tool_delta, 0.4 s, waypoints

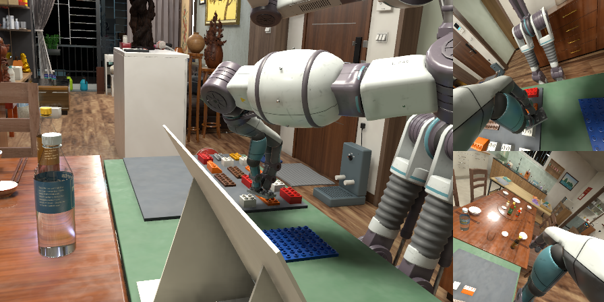R -94 -115 1279, 0 100 0, -98 0 -18, 119, tips 21 -14 152, 30 130 154, 6 130 155. L 94 324 986, -1 100 -1, -68 -2 -73, 3, tips 20 -48 153, 34 -69 155, 10 -73 154. Camera 398, 1 25 97, 100 -5 0

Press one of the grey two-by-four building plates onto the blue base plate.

R500500500500500500500 L571524498501501446498t502485495i498506498m499506497
